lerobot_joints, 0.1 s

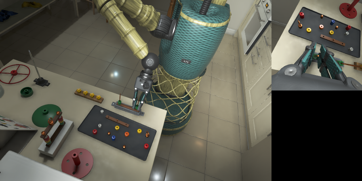R joints 142 45 37 137 66 55 95, 635 -197 74, 57 -1 -82, -2 -100 0, 16. Torso joints 451. Base. Camera 1188 -121 818, -65 -11 -75, -29 95 11
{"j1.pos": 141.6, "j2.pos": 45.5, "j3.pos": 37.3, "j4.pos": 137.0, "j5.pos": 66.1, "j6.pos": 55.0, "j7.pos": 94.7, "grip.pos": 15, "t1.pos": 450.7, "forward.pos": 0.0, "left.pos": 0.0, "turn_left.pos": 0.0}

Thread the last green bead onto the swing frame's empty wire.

{"j1.pos": 140.4, "j2.pos": 45.3, "j3.pos": 37.1, "j4.pos": 137.2, "j5.pos": 64.3, "j6.pos": 55.0, "j7.pos": 96.0, "grip.pos": 26, "t1.pos": 450.8, "forward.pos": -0.2, "left.pos": 0.0, "turn_left.pos": 0.0}
